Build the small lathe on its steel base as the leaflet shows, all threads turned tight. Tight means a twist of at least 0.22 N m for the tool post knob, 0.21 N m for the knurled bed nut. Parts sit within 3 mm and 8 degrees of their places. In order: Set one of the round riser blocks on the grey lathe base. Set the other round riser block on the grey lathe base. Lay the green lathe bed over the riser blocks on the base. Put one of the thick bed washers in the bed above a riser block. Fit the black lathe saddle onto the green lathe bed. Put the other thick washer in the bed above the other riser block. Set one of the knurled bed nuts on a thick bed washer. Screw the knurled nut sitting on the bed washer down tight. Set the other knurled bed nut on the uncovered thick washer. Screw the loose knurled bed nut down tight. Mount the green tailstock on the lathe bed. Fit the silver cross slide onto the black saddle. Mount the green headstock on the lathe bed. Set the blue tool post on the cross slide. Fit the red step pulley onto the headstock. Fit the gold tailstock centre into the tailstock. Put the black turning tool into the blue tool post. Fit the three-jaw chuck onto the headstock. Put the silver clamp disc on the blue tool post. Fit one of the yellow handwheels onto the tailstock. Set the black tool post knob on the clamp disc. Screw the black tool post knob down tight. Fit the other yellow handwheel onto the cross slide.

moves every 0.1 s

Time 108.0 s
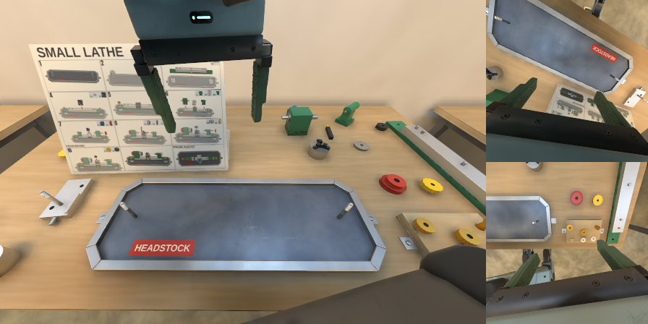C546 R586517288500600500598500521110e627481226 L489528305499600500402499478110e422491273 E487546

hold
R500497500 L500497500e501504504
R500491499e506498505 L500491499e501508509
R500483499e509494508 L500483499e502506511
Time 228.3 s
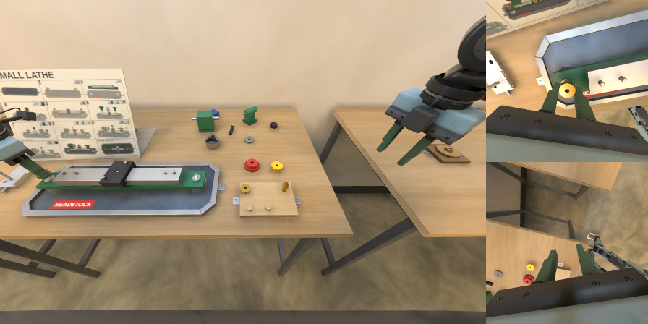C546 R585561321500600500545500411037e633519261 L355588329500600500590500457029e359531252 E500546

L500509500
L499511500499504501500
L499511500499524501500e500500501
L499510501499547500500e500499501
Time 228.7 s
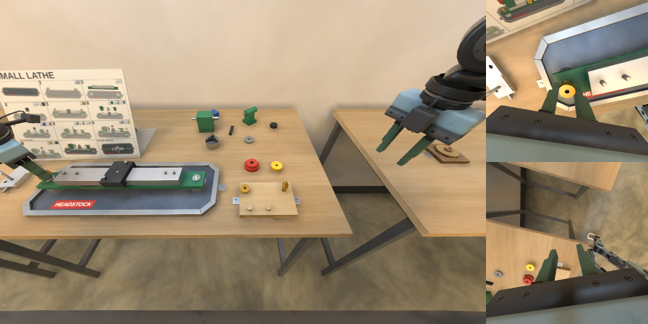C546 R585561321500600500545500411037e633519261 L355590329499600500583501445029e359532253 E500546

L500503500499558500500e500499501
L500502500500560501500
L500502500500561501500
L500502500500562501500
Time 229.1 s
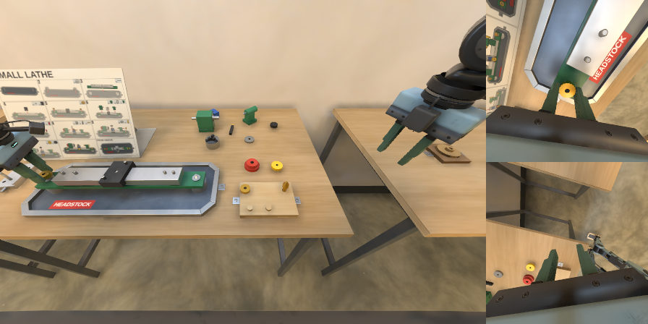C546 R585560320500600500545500411037e633519261 L354590330499600500513500401028e359531253 E500546

L500502500500561501500e499498500
L501502500500561501500
L501502500500561501500
L501502499500561500500
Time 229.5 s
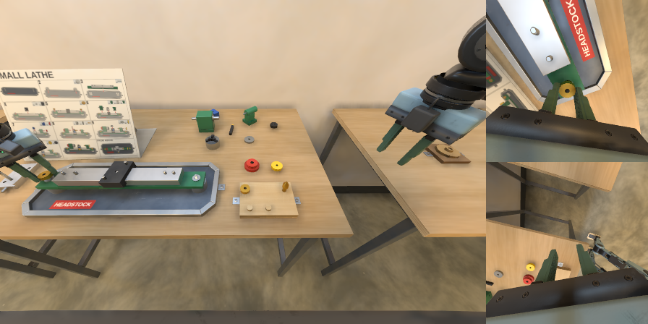C546 R585560321500600500545500411037e633519261 L354590330499600501431500428028e359532253 E500546

L501502499500561500500e499499500
L501502499500561501500
L501502499500561501500
L501502498500561501500
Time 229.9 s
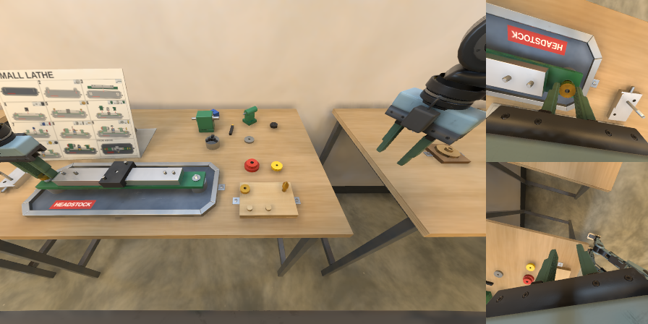C546 R585561321500600500545500411037e633519261 L355590330500600501400500509028e359532253 E500546

L500502498500561501500
L500502498500561501500e499498500
L500502498500561502500
L500502498500560502500
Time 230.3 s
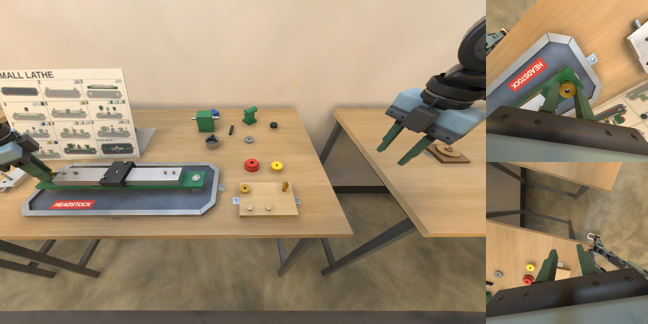C546 R585560320500600500545500411037e633519261 L355590330501600500444500583028e359532253 E500546

L499502498500561502500
L499502498500561501500
L499502498500561501500e499499499
L499502498501561501500
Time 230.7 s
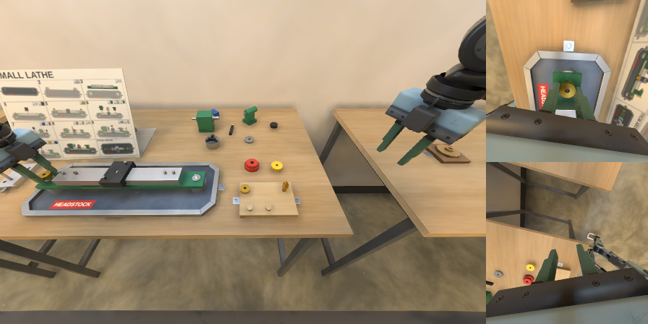C546 R585560320500600500545500411037e633519261 L355590330501600499528501596028e359532253 E500546

L499502499501562501500
L499502499500557501500
L499502499500536500500
L499502499500514500500
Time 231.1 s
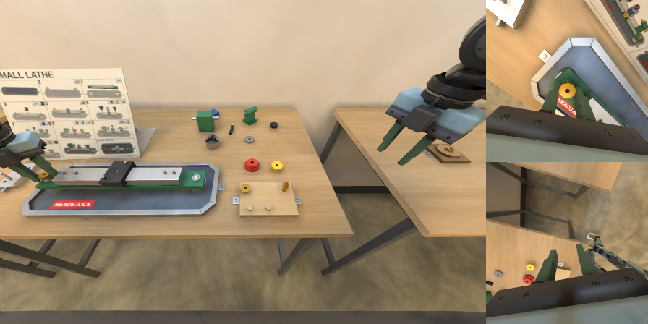C546 R585560320500600500545500411037e633519261 L355590329500600499586500551028e359533253 E500546

hold
hold
L500502500500476500512e499495500
L500502500500453500500
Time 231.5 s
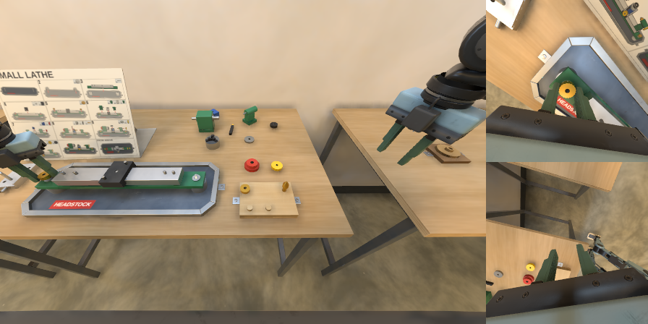C546 R585560320500600500545500411037e633519261 L355591329500600499580500559036e359532253 E500546

L500500501500443500500
L500500501500443499500
L500500501500442499500
L500500501500442499500e500499502
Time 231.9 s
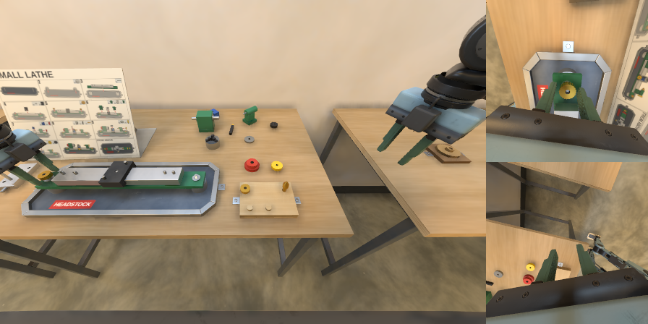C546 R585560320500600500545500411037e633519261 L355591330501600500509500600040e359532253 E500546

L500500501499442500500
L499499501500442500500
L499500500500442500500e499498500
L499500500500442499500
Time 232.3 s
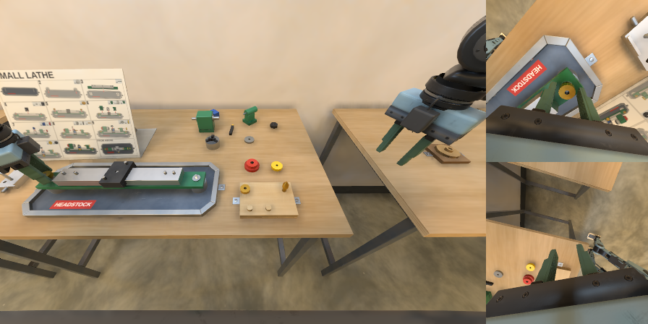C546 R585561321500600500545500411037e633519261 L355591330500600500431500572040e359532253 E500546

L500499501500442499500
L499500500500442499500
L499500500500442499500e499498500
L499500499500442499500
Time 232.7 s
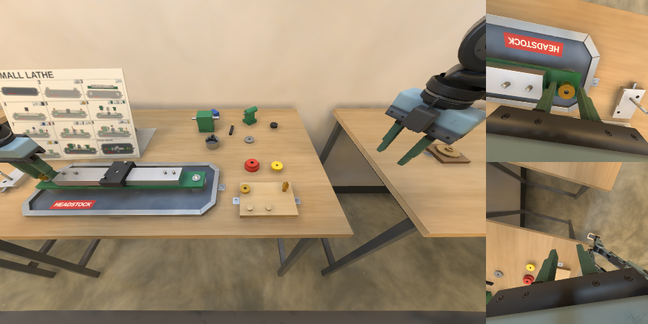C546 R585560320500600500545500411037e633519261 L355591330500600500400500495040e359532253 E500546

L499499500500442500500
L499500499499442499500
L500500500500442499500e499497501
L500500499500443499500
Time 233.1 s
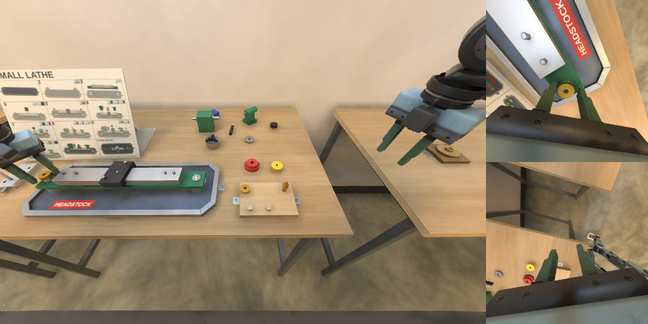C546 R585560320500600500545500411037e633519261 L354591330500600500438500421040e359532253 E500546

L500499499500443500500
L500500499499442500500
L500500499500442499500
L500500499500442499500e499499499
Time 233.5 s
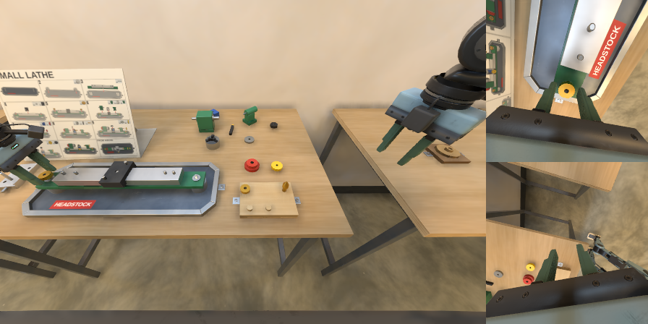C546 R585560320500600500545500411037e633519261 L354591329499600500518500402040e359532253 E500546

L500500499500442499500
L501499500500442500500
L501500499500445500460e499499500
L500500500500480500500
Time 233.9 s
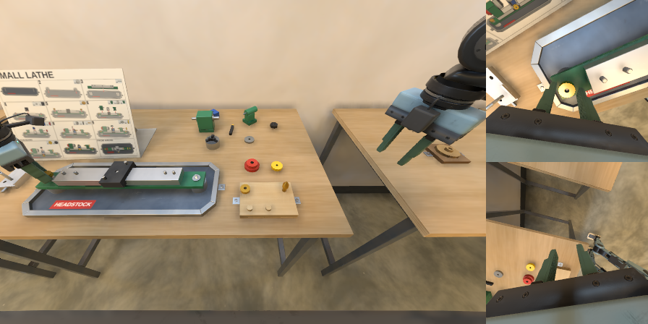C546 R585561321500600500545500411037e633519261 L355591329499600499585500448032e359532252 E500546

L500500500500525500500
L500500500500551500500
L500500500500558500500e500499501
L500500500500559501500
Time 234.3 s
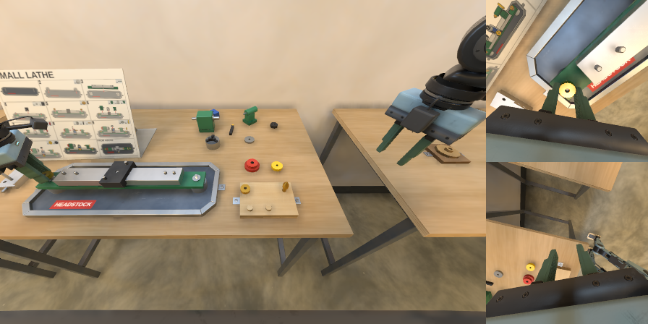C546 R585561321500600500545500411037e633519261 L354591330500600500545500411028e359532253 E500546

L501500500500559501500
Re500500499 L501500500500558501500e500499500
L501500500500559500500
L501500499500559500500
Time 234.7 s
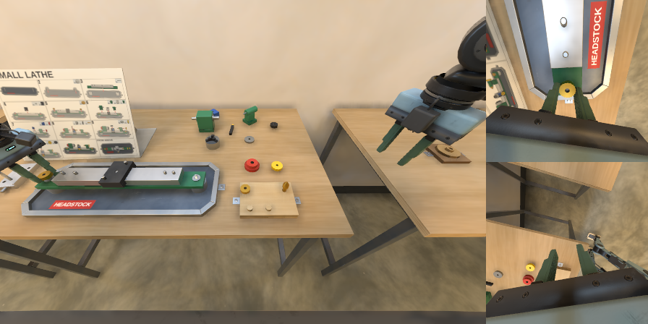C546 R585560320500600500545500411037e633518261 L354590330499600500462500407028e359531253 E500546

L501500499500559501500
L501500499500558501500e499498499
L501500499500559501500
L501500498500558501500
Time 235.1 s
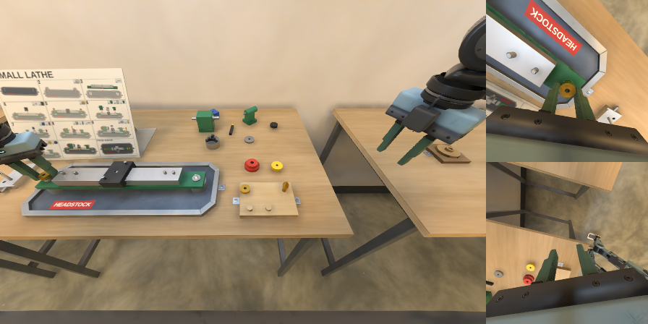C546 R585560320500600500545500411037e633518261 L355590330500600501405500468028e359531253 E500546

L501500498500558501500
L501500498499559501500
L500500498499559501500e500498500
L500500498500559501500
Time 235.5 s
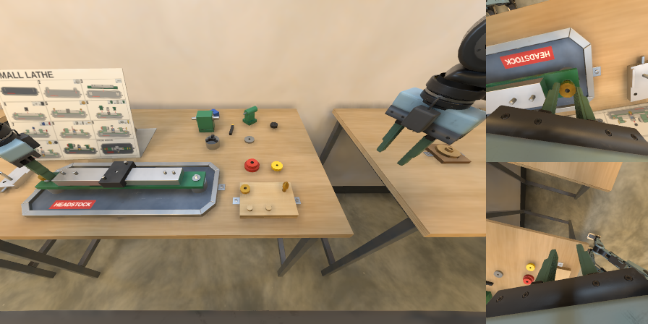C546 R585560320500600500545500411037e633518261 L355590330501600500409501541028e360532253 E500546

L500500498500558502500
L499500498501558502500
L499500498501559501500e499500499
L499500498501558501500
